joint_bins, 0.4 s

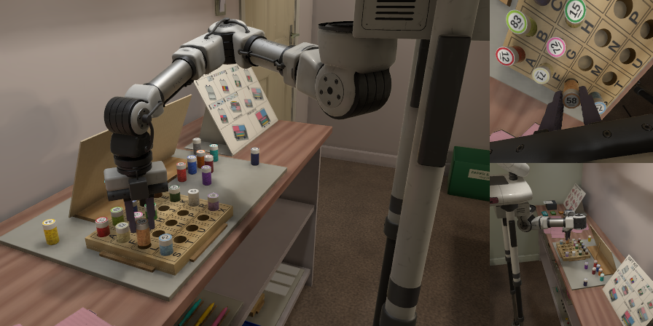R joints 37 99 -102 123 -89 76 -43, 612 152 89, 0 -1 -100, -79 -62 0, 25. Torso joints 674. Base. Camera 188 767 525, 29 -87 -39, -95 -31 -1

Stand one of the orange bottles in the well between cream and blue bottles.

128 126 125 128 125 126 128 40 128 128 128 128
